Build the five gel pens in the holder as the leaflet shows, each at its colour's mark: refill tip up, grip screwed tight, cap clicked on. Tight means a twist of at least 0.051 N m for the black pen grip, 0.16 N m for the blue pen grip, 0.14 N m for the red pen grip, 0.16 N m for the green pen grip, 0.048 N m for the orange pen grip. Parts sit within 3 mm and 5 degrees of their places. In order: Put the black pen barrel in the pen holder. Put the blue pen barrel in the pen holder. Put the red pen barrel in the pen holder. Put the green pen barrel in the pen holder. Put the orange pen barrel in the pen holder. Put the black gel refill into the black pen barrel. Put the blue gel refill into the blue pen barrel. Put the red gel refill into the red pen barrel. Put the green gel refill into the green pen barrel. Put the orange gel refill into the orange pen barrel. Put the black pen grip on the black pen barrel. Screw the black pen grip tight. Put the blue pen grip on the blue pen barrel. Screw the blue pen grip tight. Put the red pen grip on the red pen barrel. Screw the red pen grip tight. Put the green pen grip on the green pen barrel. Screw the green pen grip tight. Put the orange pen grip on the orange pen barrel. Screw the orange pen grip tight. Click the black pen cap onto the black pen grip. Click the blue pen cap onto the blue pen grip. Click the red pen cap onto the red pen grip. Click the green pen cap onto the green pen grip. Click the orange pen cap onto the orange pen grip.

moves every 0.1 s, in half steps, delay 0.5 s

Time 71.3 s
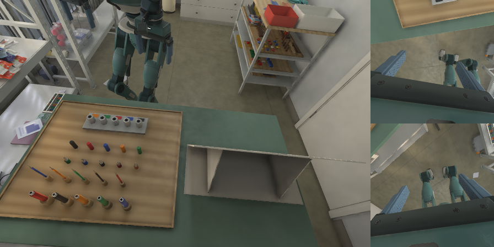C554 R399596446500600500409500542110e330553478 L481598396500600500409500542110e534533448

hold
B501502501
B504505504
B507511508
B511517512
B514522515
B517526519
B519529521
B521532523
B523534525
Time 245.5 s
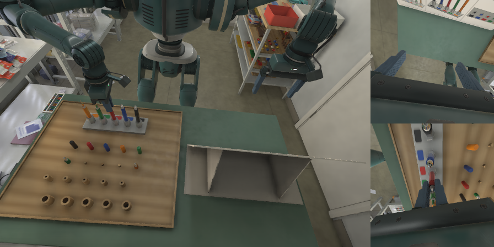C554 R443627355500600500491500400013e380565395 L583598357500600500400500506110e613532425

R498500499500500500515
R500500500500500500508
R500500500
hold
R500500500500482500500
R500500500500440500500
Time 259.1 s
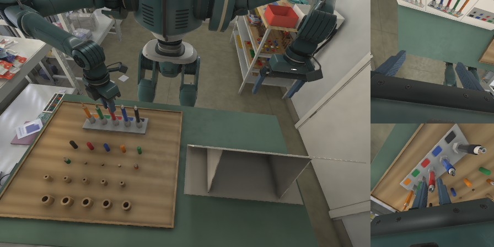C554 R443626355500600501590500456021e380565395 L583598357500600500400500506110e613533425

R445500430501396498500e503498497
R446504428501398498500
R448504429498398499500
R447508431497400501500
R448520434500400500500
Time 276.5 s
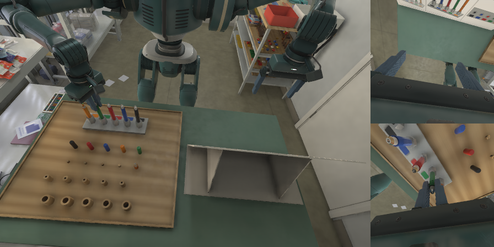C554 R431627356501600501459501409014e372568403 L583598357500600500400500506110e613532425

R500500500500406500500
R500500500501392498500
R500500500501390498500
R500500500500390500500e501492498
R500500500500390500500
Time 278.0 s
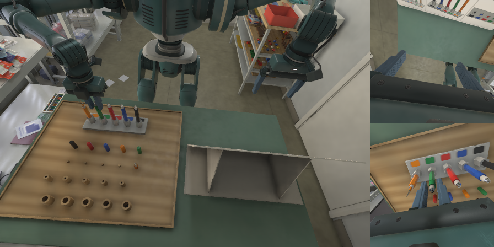C554 R431627356501600501598499519021e372568403 L583598357500600500400500506110e613533425

R500500500501390498500
R500500500503392499500e501494498
R500500500500390500500
R500500500500390500500
R500500500501390498500
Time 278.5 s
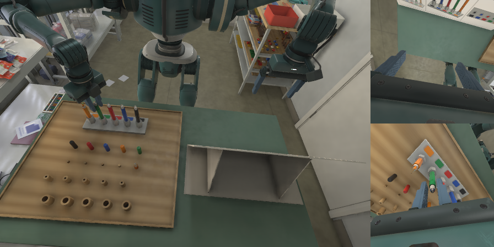C554 R431627356500600500523500597021e372568403 L583598357500600500400500506110e613533425

R501500498501390498500
R500500500501390498500e501492498
R500500500500390500500
R500500500498390499500
R500500500501408498500
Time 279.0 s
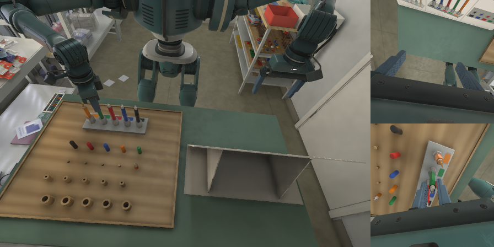C554 R431627356500600501435499576021e372568403 L583598357500600500400500506110e613533425

R500500500500452500500
R500500500500486500500
hold
hold
R500500500500502500479
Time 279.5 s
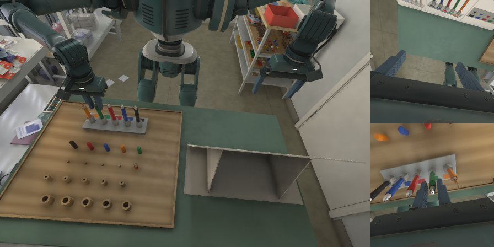C554 R431627356501600501403501477021e372567403 L583598357500600500400500506110e613533425

hold
hold
hold
R500500500500502500500
R500500500500536500500
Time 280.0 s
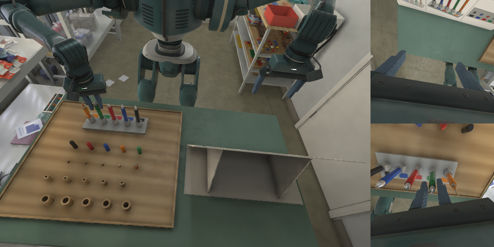C554 R431627356501600501404501471020e372567403 L583598357500600500400500506110e613533425

R500500500499578502500
R500500500499600502500
R500500500500608500500e500498500
R500500500500608500500
R500500500499606502500
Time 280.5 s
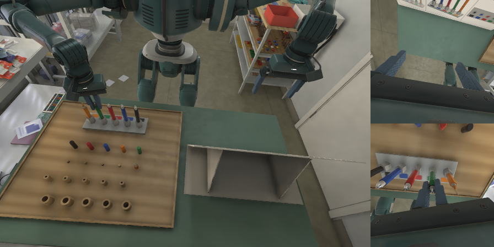C554 R431627356501600501403501475013e372568403 L583598357500600500400500506110e613533425

R500500500499606502500
R500500500500606500500e500500500
R500500500500608500500
R500500500499608502500
R500500500501606503500e501496498
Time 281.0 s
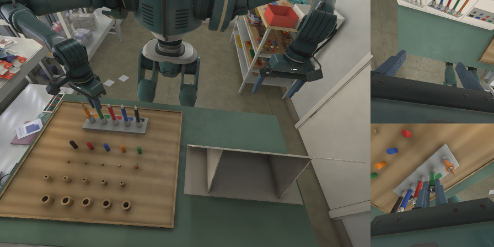C554 R431627356501600501424500565013e372568403 L583598357500600500400500506110e613532425

R500500500502606501500
R500500500500608500500
R500500500499608502500
R500500500499608502500
R500500500499606502500e501494498
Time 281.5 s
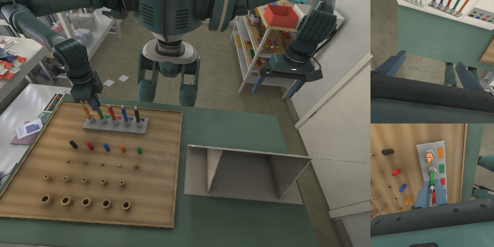C554 R431627356500600501525499597013e372568403 L583598357500600500400500506110e613532425

R500500500500606500500
R500500500502606501500
R500500500502606501500
R500500500499608502500
R500500500499608502500
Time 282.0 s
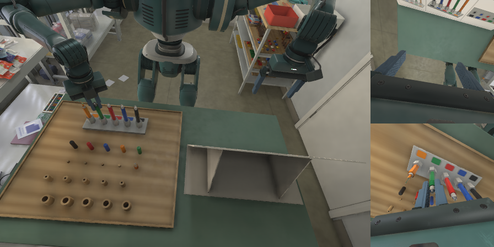C554 R431627356500600500592499538013e372568403 L583598357500600500400500506110e613533425

R500500500500604500500e500498500
R500500500500570500500
hold
R500500500500504500500
hold
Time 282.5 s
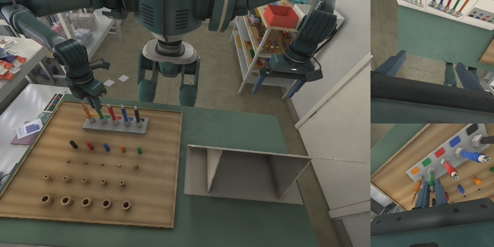C554 R431627356500600500581500441013e372569403 L583598357500600500400500506110e613533425

R500500500500500500514
R500500500500500500508
hold
hold
R500500500500498500500
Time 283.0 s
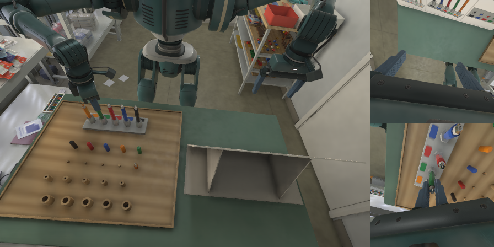C554 R431627356501600501551500414013e372568403 L583598357500600500400500506110e613533425

R500500500500464500500
R500500500500422500500
R500500500501402498500
R500500500501398498500
R500500500500396500500e501492498
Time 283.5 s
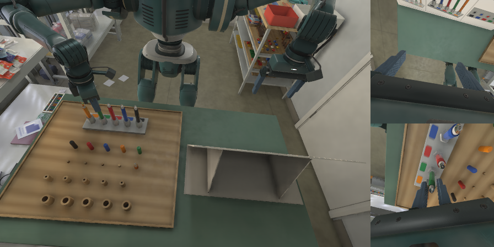C554 R431627356500600500551500414021e372568403 L583598357500600500400500506110e613533425

R500500500500396500500
R500500500501398498500
R501500498501396498500
R500500500498398499500
R500500500498396499500
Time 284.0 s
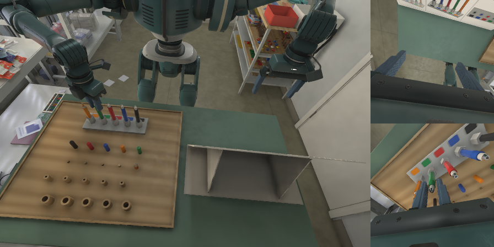C554 R431627356501600501597500475021e372568403 L583598357500600500400500506110e613533425

R500500500501396498500
R500500500501396498500e500496500
R500500500500396500500
R500500500500396500500
R502502501501398498500
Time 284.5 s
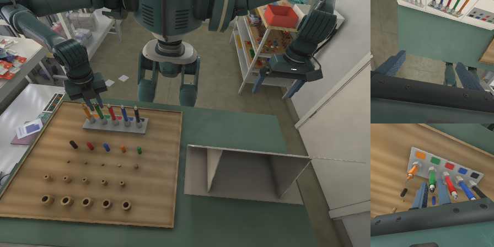C554 R431627356500600500575500566021e372568403 L583598357500600500400500506110e613533425

R500500500501398498500
R500500500500396500500e501492498
R500500500500398500500
R500500500501432498500
R498500499500474500500
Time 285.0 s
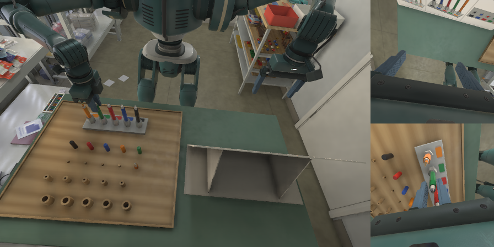C554 R431627356500600501486499599021e372568403 L583598357500600500400500506110e613532425

hold
hold
R502500501500502500479
hold
hold
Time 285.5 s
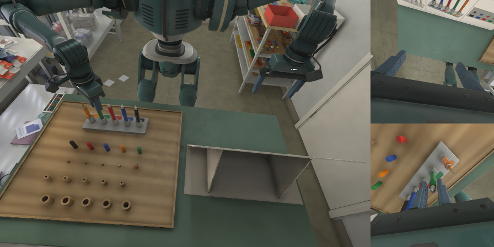C554 R431627356501600501419500559021e372568403 L583598357500600500400500506110e613533425

hold
R500500500500502500500
R500500500500534500500
R500500500500576500500
R500500500500596500500
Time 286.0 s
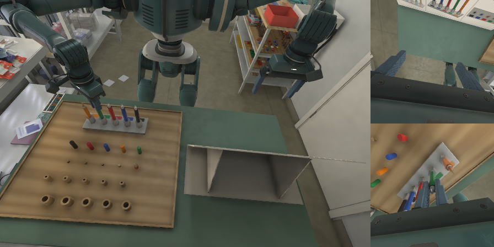C554 R431627356500600501419500559013e372568403 L583598357500600500400500506110e613533425

R500500500500600500500
R500500500500602500500e500496500
R500500500500602500500
R500500500499600502500
R500500500499600502500
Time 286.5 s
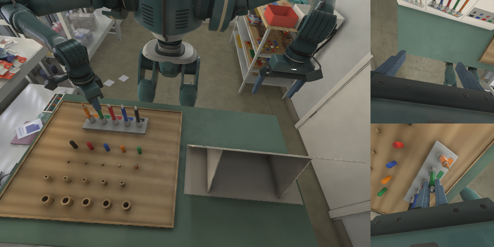C554 R431627356500600501455500589012e372568403 L583598357500600500400500506110e613533425

R500500500500602500500
R500500500500602500500e500498500
R500500500500602500500
R500500500499600502500
R500500500501602503500
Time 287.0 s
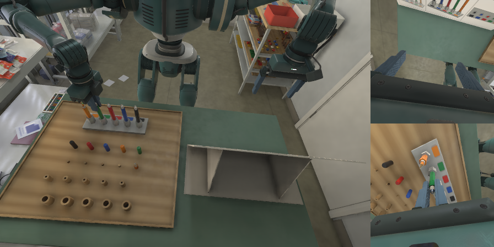C554 R431627356500600501548499588012e372568403 L583598357500600500400500506110e613532425

R501500498500602500500e501494498
R500500500500604500500
R500500500499600502500
R500500500499592502500
R500500500500580500500
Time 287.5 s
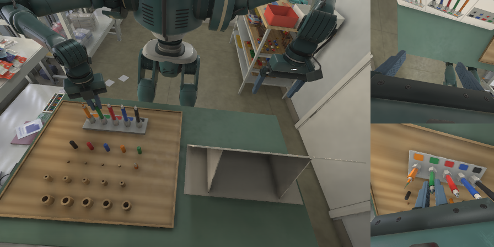C554 R431627356500600501598500520012e372569403 L583598357500600500400500506110e613532425

R501500498500566500500
R501500498500552500500
R500500500500534500500
hold
hold
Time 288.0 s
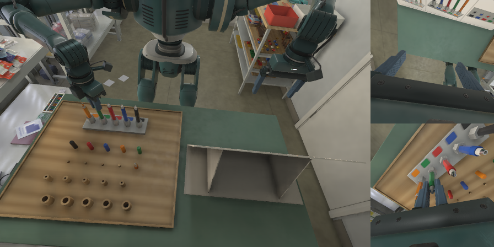C554 R431627356500600500571500430012e372569403 L583598357500600500400500506110e613533425

hold
R501500498500456500500
R501500498501416498500
R500500500501438498500
R500500500500478500515
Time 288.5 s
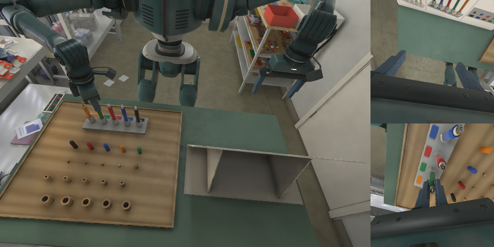C554 R431627356500600500551500414012e372569403 L583598357500600500400500506110e613533425

R500500500500498500509
hold
hold
hold
hold
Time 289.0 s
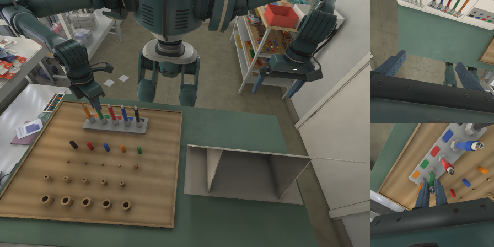C554 R431627356501600501581500442012e372569403 L583598357500600500400500506110e613533425

hold
hold
R500498500500492500500
R500484500500454500500e501484498
R501468498500412500500
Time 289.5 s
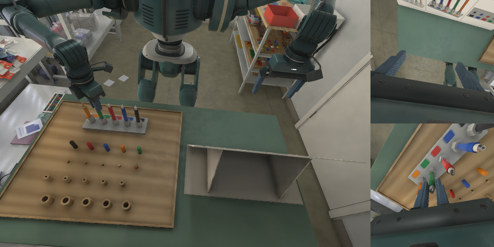C554 R431627356501600501581500441021e372569403 L583598357500600500400500506110e613533425

R508448492500394500500
R517438481501394498511
R537458455501394498500
R557488433500392500500
R567502422498390499500
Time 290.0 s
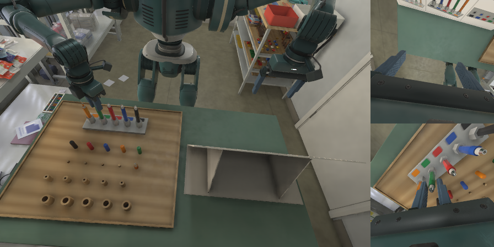C554 R431625355500600501593500463021e372567403 L583598357500600500400500506110e613532425

R567504422498392499500
R566506424500392500500
R567510422500392500500
R563524425498394499500
R560540428498390499500
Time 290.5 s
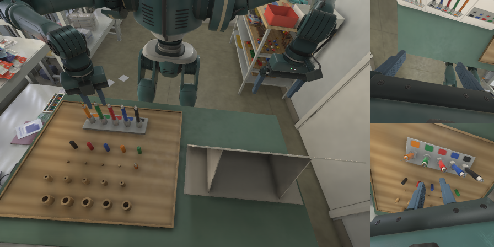C554 R441615344500600501580499561032e385564391 L583598357500600500400500506110e613532425

R551560439498390499500
R544576449498392499500
R536580457498392499500
R529576463498390499500
R521560472498390499500
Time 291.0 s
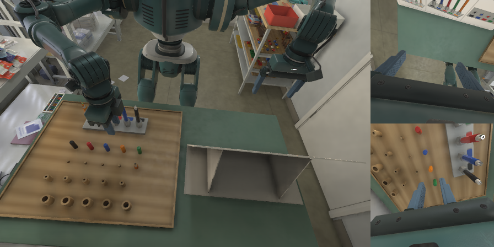C554 R461620322500600501479499598032e411567378 L583598357500600500400500506110e613532425

R512540481500398500500
R504520491500440500500
R502508496498478499500
hold
hold
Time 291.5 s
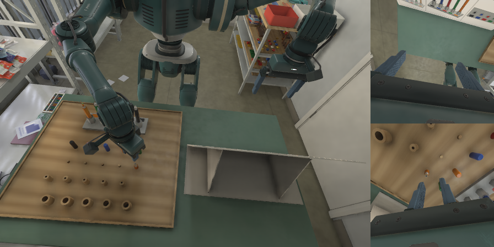C554 R470638312500600500409500541032e432576375 L583598357500600500400500506110e613532425

R500510500
R499522502
R499534502
R497538501
R500534500
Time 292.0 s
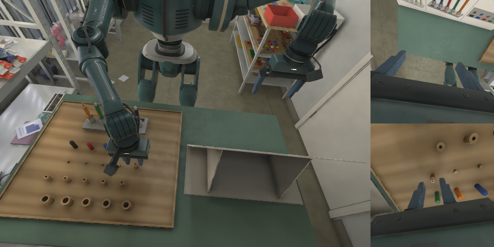C554 R472642310501600500400501504032e436577376 L583598357500600500400500506110e613532425

R500526500
R502514501
R500504500
hold
R500500500502500501468
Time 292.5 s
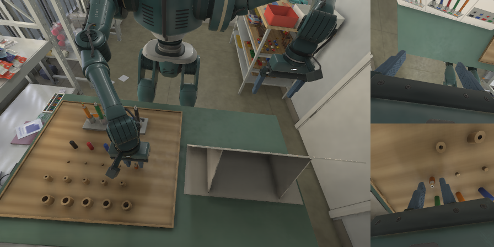C554 R471649310500600500400500505032e438581377 L583598357500600500400500506110e613532425

hold
hold
hold
hold
hold
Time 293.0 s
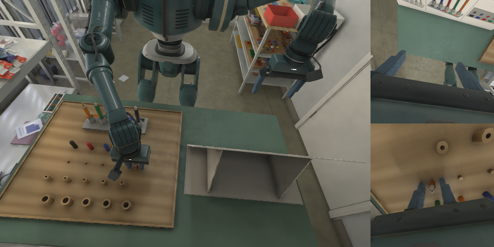C554 R471652310500600500400500504029e440582377 L583598357500600500400500506110e613532425

R498498499
R498484499
R500464500
R500438500
R500418500500500500500
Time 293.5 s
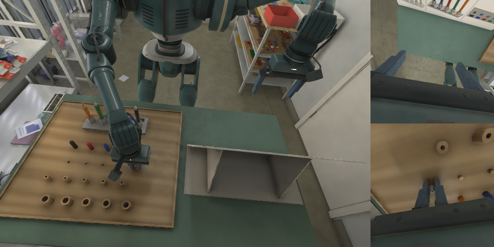C554 R471652310500600500400500504013e440582377 L583598357500600500400500506110e613532425

R499402502
R495398507
R479404519
R460416537
R439446554
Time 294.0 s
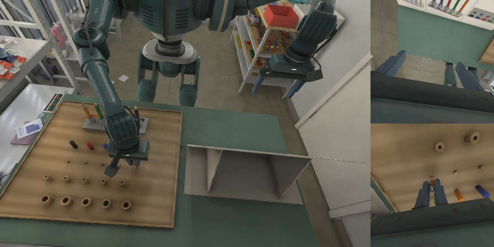C554 R471639310500600500400500504013e435576375 L583598357500600500400500506110e613532425

R427474566
R420494572
R420502572
R420506572
R420506574
